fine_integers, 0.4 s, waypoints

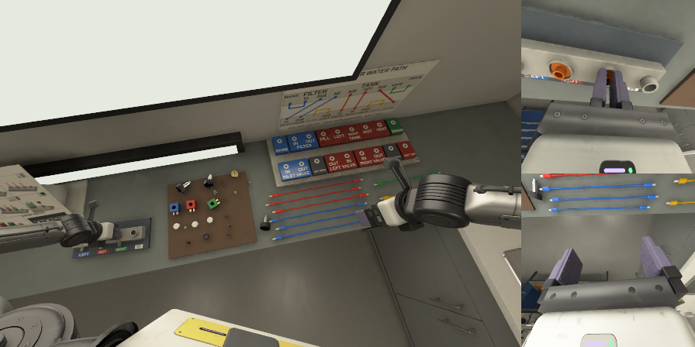R 370 -269 331, 7 5 -100, 52 -85 -1, 94. L 152 564 64, 0 0 -100, 34 -94 0, 10. Base. Head 12 69. Camera 215 12 837, 36 8 -93, 21 -98 0
36963,-26878,33133,-29889,-8420,-1208,9400,15191,56389,6395,30906,5409,-57,952,0,0,0,2114,11986

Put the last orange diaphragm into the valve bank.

36958,-26883,33134,-29888,-8421,-1207,9400,15208,56375,6367,30904,5411,-56,2108,3,3,1,2112,11986
